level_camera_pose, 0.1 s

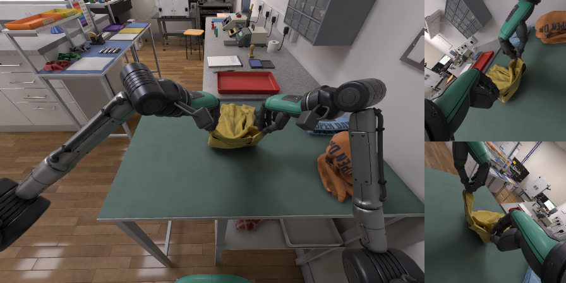R 148 322 357, -13 98 15, -60 -20 78, 0, tips 16 44 122, 20 57 125, 4 55 125, -13 51 122, -28 53 109. L -6 305 341, 13 98 15, -61 20 -77, 0, tips 12 -48 121, 18 -57 126, 4 -52 124, -13 -49 122, -27 -51 109. Base. Head 0 42. Camera 1353, 0 72 69, 100 0 0
R537581339487598515440480578000t500500500i500500500m500500500r500500500l500500500 L499576335513598515439520423000t500500500i500500500m500500500r500500500l500500500 B500500500 E500500

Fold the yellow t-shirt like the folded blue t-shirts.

R538577346485597521443474578000t503523488i499483493m500493496l500501500 L500572344517597520438526426000t506479489i502519492m500505497l500499500 E500501
